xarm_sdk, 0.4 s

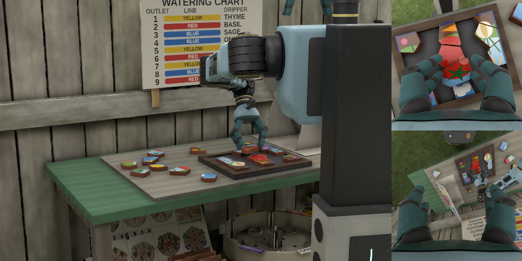R 442 -37 504, 0 0 -100, 0 100 0, 112, tips 19 -66 131, 19 66 131, -19 66 131, -19 -66 131. L 480 128 75, -54 -3 -84, -7 100 0, 50, tips 19 33 131, 19 -33 131, -19 -35 131, -19 34 131. Base. Camera -1264 549 545, 96 -13 -23, -14 -99 -1
right.set_servo_cartesian([442.3, -37.0, 504.3, -179.9, -0.1, 180.0])
right.set_gripper_position(850)
right.move_thumb(18.6, -65.9, 131.2)
right.move_index(18.6, 65.7, 131.2)
right.move_middle(-18.6, 65.7, 131.2)
right.move_ring(-18.6, -65.7, 131.2)
left.set_servo_cartesian([480.3, 128.5, 75.4, 179.7, -32.9, -175.9])
left.set_gripper_position(380)
left.move_thumb(18.6, 33.0, 131.1)
left.move_index(18.6, -33.1, 131.1)
left.move_middle(-18.6, -35.1, 131.1)
left.move_ring(-18.6, 34.5, 131.1)
base.move(0.0, 0.0, 0.0)

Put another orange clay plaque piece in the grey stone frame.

right.set_servo_cartesian([442.3, -37.2, 504.3, -179.9, -0.1, 180.0])
left.set_servo_cartesian([480.2, 127.6, 72.7, 180.1, -33.1, -175.8])
left.set_gripper_position(381)
left.move_thumb(18.6, 33.2, 131.0)
left.move_index(18.6, -33.3, 131.1)
left.move_middle(-18.6, -16.5, 128.2)
left.move_ring(-18.6, 17.4, 128.1)
base.move(0.1, -0.2, 0.0)
